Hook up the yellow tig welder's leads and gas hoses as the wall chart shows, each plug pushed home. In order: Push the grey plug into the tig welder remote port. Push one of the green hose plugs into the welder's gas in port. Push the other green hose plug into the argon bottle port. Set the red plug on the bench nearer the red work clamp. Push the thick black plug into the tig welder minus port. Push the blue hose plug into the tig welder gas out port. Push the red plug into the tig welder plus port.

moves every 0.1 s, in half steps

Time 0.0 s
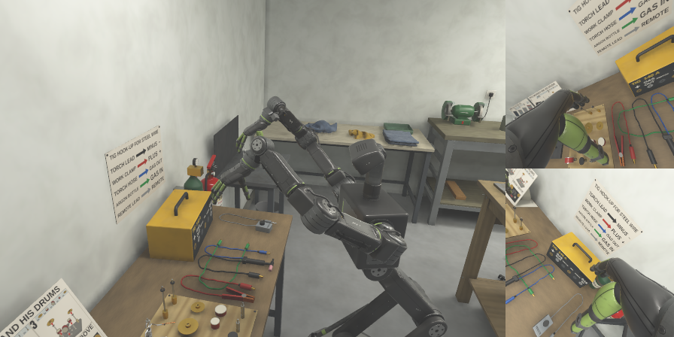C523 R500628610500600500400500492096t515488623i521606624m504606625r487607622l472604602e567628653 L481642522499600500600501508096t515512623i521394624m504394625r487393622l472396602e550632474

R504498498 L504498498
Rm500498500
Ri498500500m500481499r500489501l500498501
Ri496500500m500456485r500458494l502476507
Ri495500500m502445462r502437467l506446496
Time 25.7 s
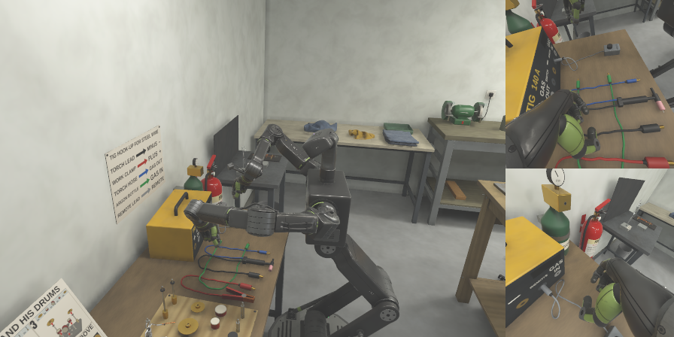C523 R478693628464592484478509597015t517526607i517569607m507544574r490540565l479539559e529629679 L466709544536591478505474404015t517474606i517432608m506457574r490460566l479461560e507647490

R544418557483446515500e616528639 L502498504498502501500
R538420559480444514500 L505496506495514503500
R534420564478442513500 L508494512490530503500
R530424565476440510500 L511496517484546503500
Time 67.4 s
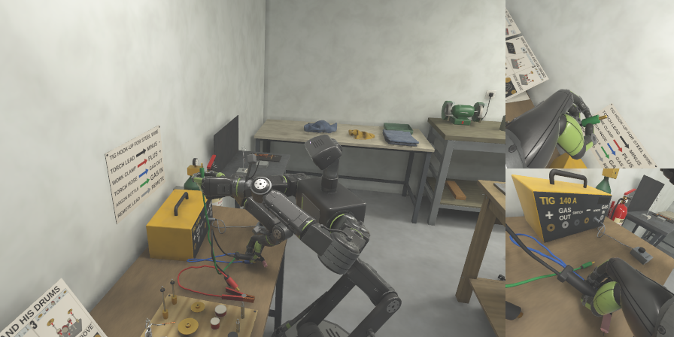C523 R498724545462591485463500593014t515532624i521561625m504560625r488559622l473559609e485660584 L456613510438498578578500562001t515466606i519444609m507455562r490457556l478458551e558644444

hold
hold
hold
hold
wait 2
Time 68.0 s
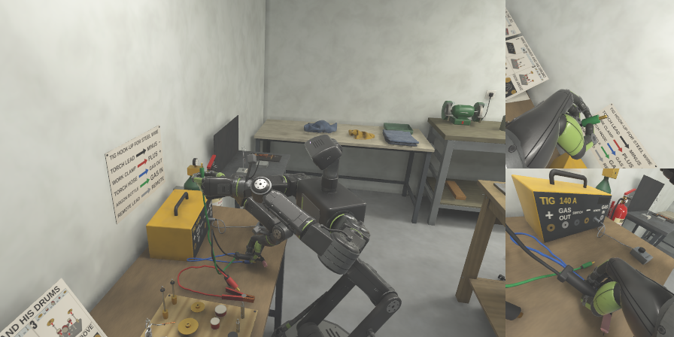C523 R498724545462591485463500593014t515532624i521561625m504560625r488559622l473559609e485660584 L456613510438498578578500562001t515466606i519444609m507455562r490457556l478458551e558644444

hold
hold
hold
hold
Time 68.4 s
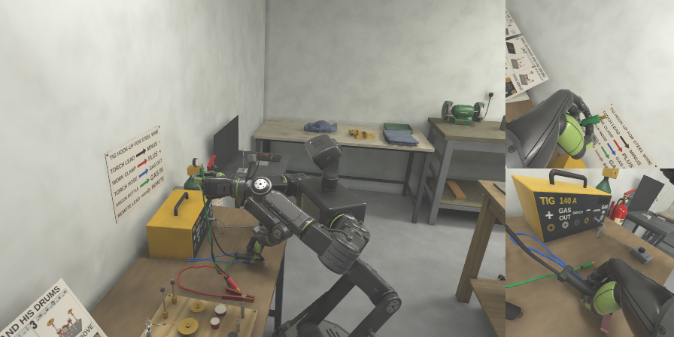C523 R498724545462591485463500593014t515532624i521561625m504560625r488559622l473559609e485660584 L456613510438498578578500562001t515466606i519444609m507455562r490457556l478458551e558644444

hold
hold
hold
hold
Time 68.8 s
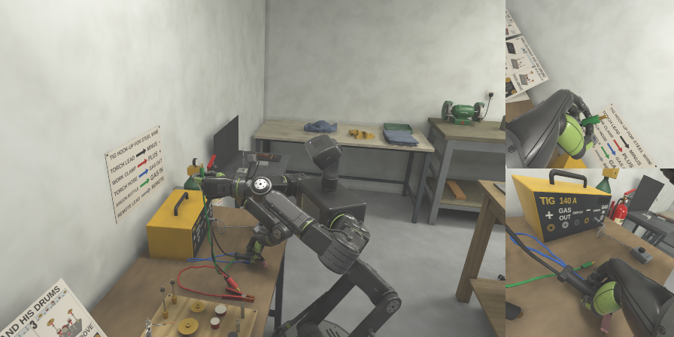C523 R498724545462591485463500593014t515532624i521561625m504560625r488559622l473559609e485660584 L456613510438498578578500562001t515466606i519444609m507455562r490457556l478458551e558644444

hold
hold
hold
Rr501492496
hold
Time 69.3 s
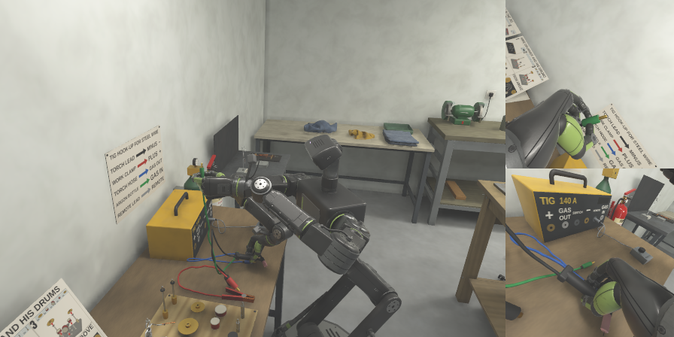C523 R498724545462591485463500593014t515532624i521561625m504560625r488559621l473559609e485660584 L456613510438498578578500562001t515466606i519444609m507455562r490457556l478458551e558644444

Lt505481487
hold
hold
hold
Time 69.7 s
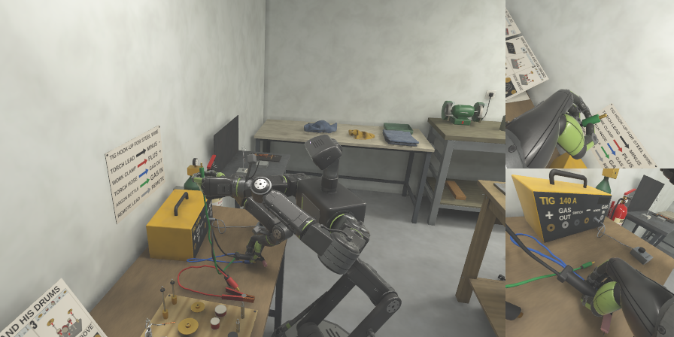C523 R498724545462591485463500593013t515532624i521561625m504560625r488559621l473559609e485660584 L456613510438498578578500562001t517466606i519444609m507455562r490457556l478458551e558644444

hold
hold
hold
hold
hold
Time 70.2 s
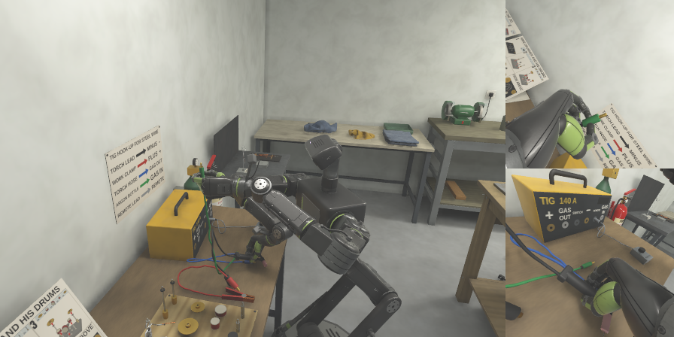C523 R498724545462591485463500593013t515532624i521561625m504560625r488559621l473559609e485660584 L456613511438498578578500562001t517466606i519444609m507455562r490457556l478458551e558644444

hold
hold
hold
hold
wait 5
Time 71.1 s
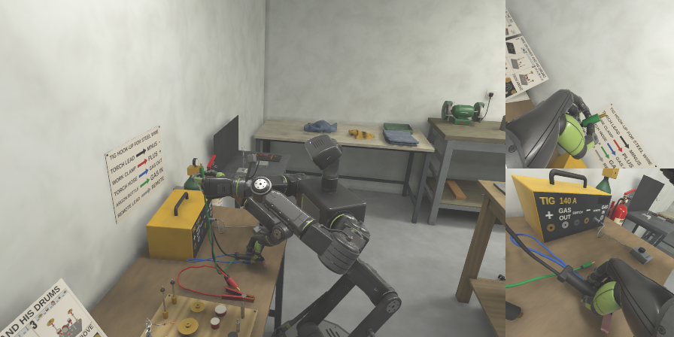C523 R498724545462591485463500593013t515532624i521561625m504560625r488559621l473559609e485660584 L456613510438498578578500562001t518466606i519444609m507455562r490457556l478458551e558644444

hold
hold
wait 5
Lt503481488i507526477
hold
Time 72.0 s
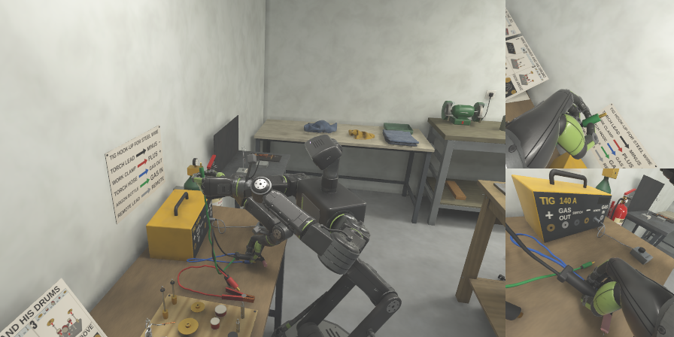C523 R498724545462591485463500593013t515532624i521561625m504560625r488559621l473559609e485660584 L456613510438498578578500562001t518466606i519444609m507455562r490457556l478458551e558644444

hold
hold
hold
hold
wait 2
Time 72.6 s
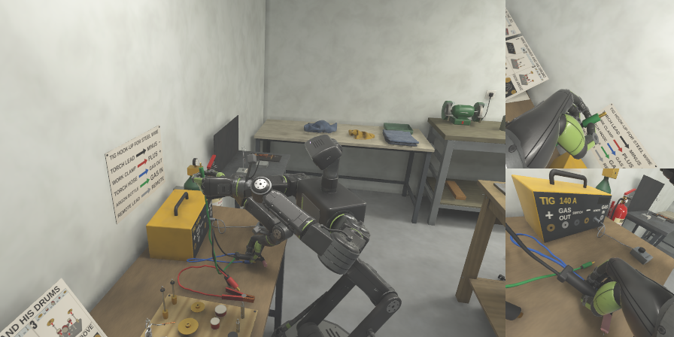C523 R498724545462591485463500593013t515532624i521561625m504560625r488559621l473559609e485660584 L456613510438498578578500562002t518466606i518444609m507455562r490457556l478458551e558644444

hold
Rt499530487m500494497r500493497
hold
hold
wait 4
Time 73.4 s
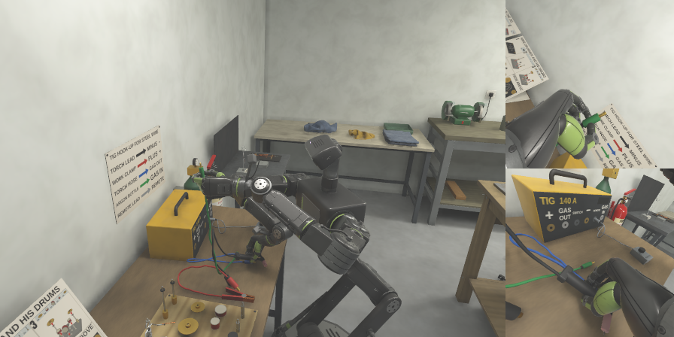C523 R498724545462591485463500593014t515532624i521561625m504560624r487559621l473559609e485660584 L456613510438498578578500562002t519466606i518444609m507455562r490457556l478458551e558644444

hold
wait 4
R504498503 L502492504
R504500503e499496498 L502486504t501481488i507526476e500488500
Re498492496 L502480504e500480500
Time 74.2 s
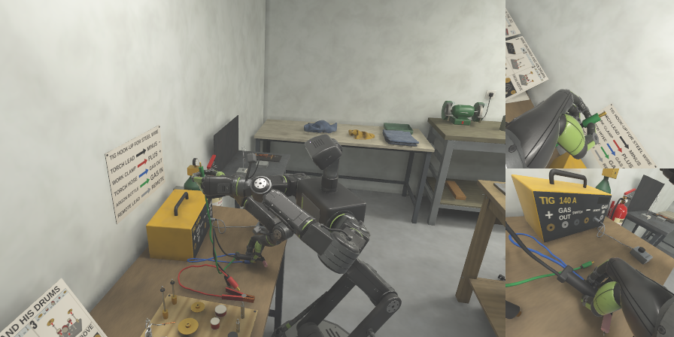C523 R498724545462591485463500593014t515532624i521561625m504560624r487559621l473559609e485660583 L456612510438498578578500562002t519466606i518444609m507455562r490457556l478458551e558643444

Re498490496 L504472504e500474500
Re500488496 L502470504e500470500
Re499486494 L502462504e500464500
Re499486494 L502458504e500462500
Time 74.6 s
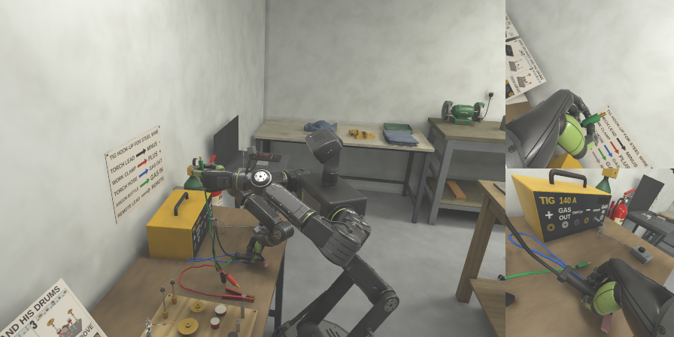C523 R498724545462591485463500593014t515532624i521561625m504560624r487559621l473559609e485657582 L456606510438498578578500562002t518466606i518444609m507455562r490457556l478458551e558636444

Re499484494 L502456504e500460500
Rr502492496e501484493 L502456504e500460500
Re502484495 L504456504e500460500
R502498504e500486496 L504460504e500462500
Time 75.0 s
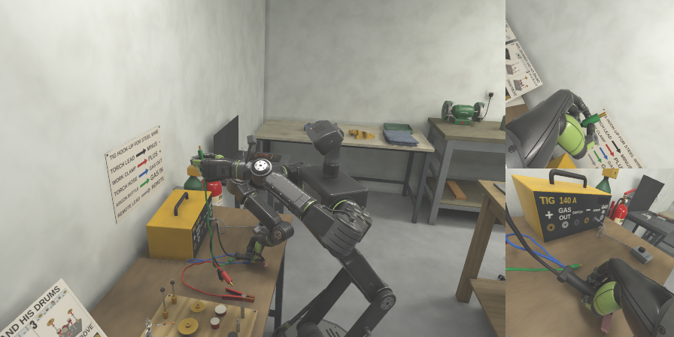C523 R498725545462591485463500593014t515532624i521561625m504560624r488559621l473559609e485654581 L456597510438498578578500562002t518466606i518444609m507455562r490457556l478458551e559627444

Re500486496 L502462504e500464500
Re501486497 L502466504e498468501
R502496504e501488497 L502472504e498474501
Re501492497 L504478503e498482501
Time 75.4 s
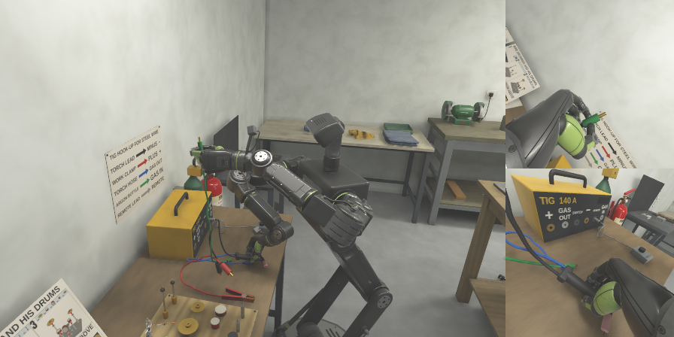C523 R498724545462591485463500593014t515532624i521561625m504560624r488560621l473559609e485651580 L456591511438498578578500562002t518466606i518444609m507455562r490457556l478458551e559621444

L504484503e498488501
hold
L503496505
hold
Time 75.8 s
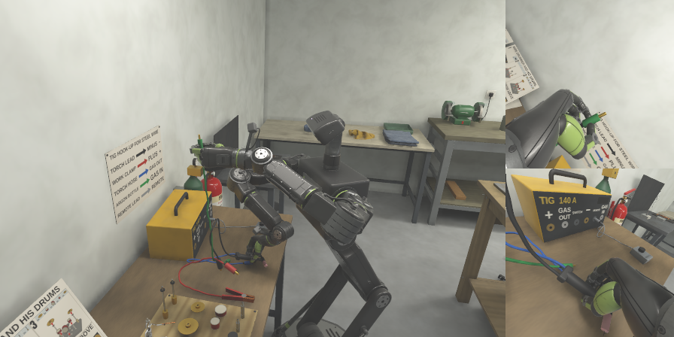C523 R498725545462591485463500593014t515532624i521561625m504560624r488560621l473559609e486650579 L456589510438498578578500562002t518466606i518444609m507455562r490457556l478458551e559619444

hold
Rt500530487m501494498r500493497
hold
L502496504
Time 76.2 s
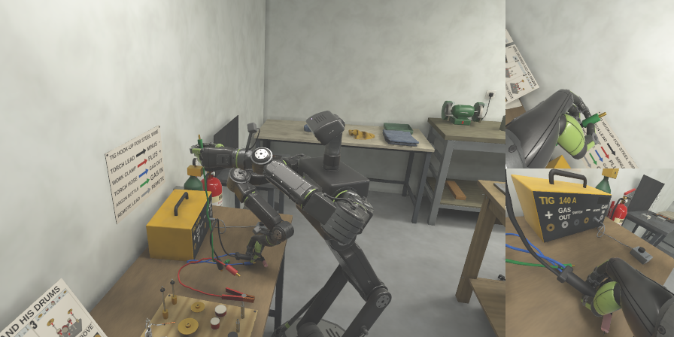C523 R498724545462591485463500593014t515532624i521561625m505560625r487560621l473559609e486650579 L456589511438498578578500562002t518466606i518444609m507455562r490457556l478458551e559619444

hold
L503494505
L507482510500498500500
L511468517501496502500
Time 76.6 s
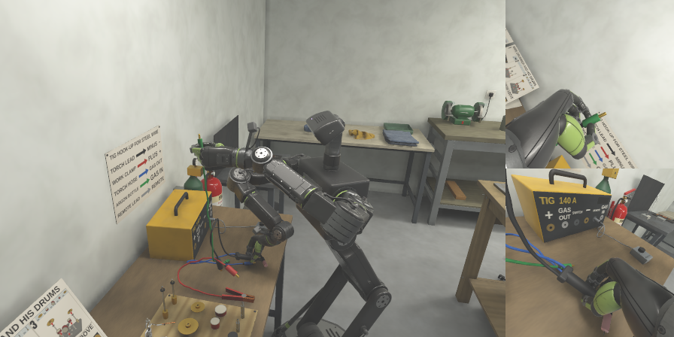C523 R498724545462591485463500593014t515532624i521561625m505560625r487560621l473559609e486650579 L456588511437498578578500563002t518466606i518444609m507455562r490457556l478458551e558619444

L515458522502494504500
L516456523502494504500
L513458522503494501500
L512456521503496501500
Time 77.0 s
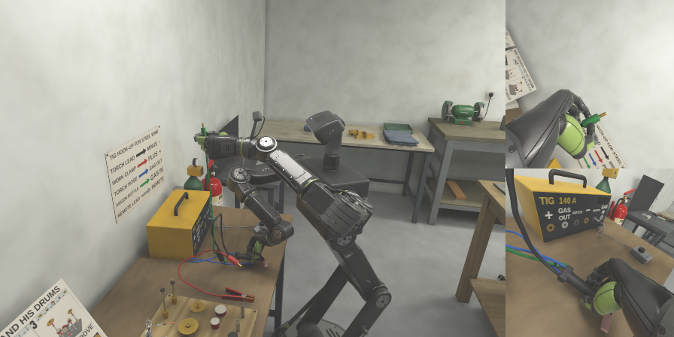C523 R498724545462591485463500593013t515532624i521561625m505560625r487560621l473559609e486650579 L459580515434495575575500566002t518466606i518444609m507455562r490457556l478458551e557614447

L513458522502496504500
L515458522502494504500
L515458522502494504500e498472519
L512460521
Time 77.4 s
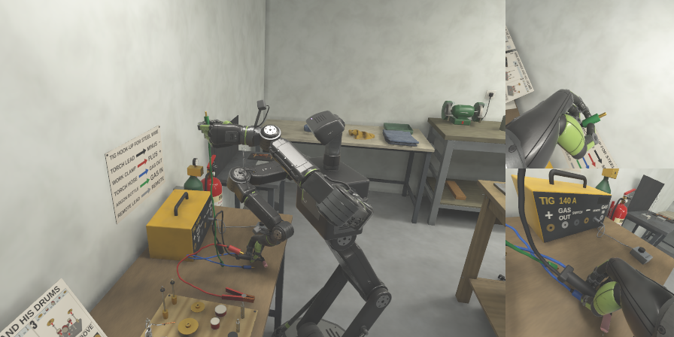C523 R498724545462591485463500593013t515532624i521561625m505560625r487560621l473559609e486650579 L461571518431492572573500569002t518466606i518444609m507455562r490457556l478458551e556609450

L510474515501498502500
hold
hold
hold
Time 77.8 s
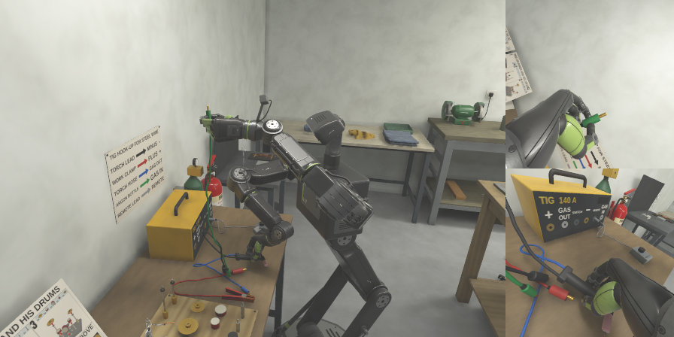C523 R498724545462591485463500593013t515532624i521561625m505560625r487559620l473559609e486650579 L462568520431491572572501569002t518466606i518444609m507455562r490457556l478458551e556607452

Lt501481489
hold
hold
L502498504
